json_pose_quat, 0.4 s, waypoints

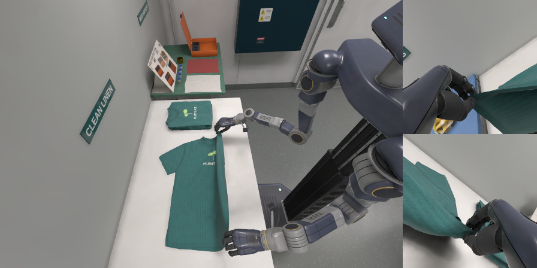R 463 -351 72, 42 0 -91, 91 -1 42, 0, tips 17 45 122, 20 60 126, 4 59 125, -13 53 122, -28 55 109. L 471 310 231, 48 0 -88, -88 0 -48, 0, tips 15 -48 121, 23 -58 125, 4 -57 124, -13 -52 122, -28 -54 110. Base. Camera 539 427 1030, 4 -62 -78, -100 1 -5
{"right": {"position": [0.463, -0.351, 0.072], "rotation": [0.152, 0.693, 0.688, 0.153], "gripper": 0.000, "thumb": [0.017, 0.045, 0.122], "index": [0.020, 0.060, 0.126], "middle": [0.004, 0.059, 0.125], "ring": [-0.013, 0.053, 0.122], "little": [-0.028, 0.055, 0.109]}, "left": {"position": [0.471, 0.310, 0.231], "rotation": [0.175, -0.685, 0.686, -0.175], "gripper": 0.000, "thumb": [0.015, -0.048, 0.121], "index": [0.023, -0.058, 0.125], "middle": [0.004, -0.057, 0.124], "ring": [-0.013, -0.052, 0.122], "little": [-0.028, -0.054, 0.110]}, "base": [0.000, 0.000, 0.000]}

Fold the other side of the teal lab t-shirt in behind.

{"right": {"position": [0.430, -0.353, 0.045], "rotation": [0.143, 0.695, 0.689, 0.145], "thumb": [0.018, 0.068, 0.110], "index": [0.020, 0.043, 0.119], "middle": [0.005, 0.050, 0.121], "ring": [-0.013, 0.054, 0.122], "little": [-0.028, 0.056, 0.109]}, "left": {"position": [0.422, 0.311, 0.177], "rotation": [0.173, -0.685, 0.686, -0.173], "thumb": [0.019, -0.067, 0.111], "index": [0.020, -0.041, 0.118], "middle": [0.004, -0.051, 0.122], "ring": [-0.013, -0.053, 0.122], "little": [-0.027, -0.055, 0.110]}}
